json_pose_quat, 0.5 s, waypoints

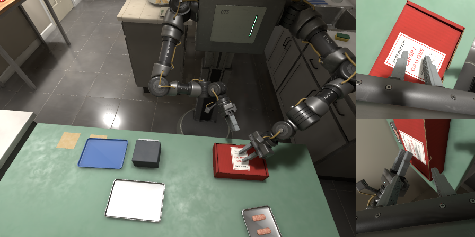R 499 35 137, 78 44 -45, -50 -1 -87, 60. L 620 73 100, 21 -54 -82, -96 -26 -7, 30. Base. Camera 984 -211 866, -58 -3 -81, -7 100 2
{"right": {"position": [0.499, 0.035, 0.137], "rotation": [0.481, -0.679, 0.515, -0.207], "gripper": 0.060}, "left": {"position": [0.620, 0.073, 0.100], "rotation": [0.156, 0.749, -0.590, 0.260], "gripper": 0.030}, "base": [0.000, 0.000, 0.000]}

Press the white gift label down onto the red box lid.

{"right": {"position": [0.496, 0.033, 0.142], "rotation": [0.481, -0.678, 0.515, -0.208]}, "left": {"position": [0.594, 0.073, 0.082], "rotation": [0.155, 0.748, -0.590, 0.262]}}
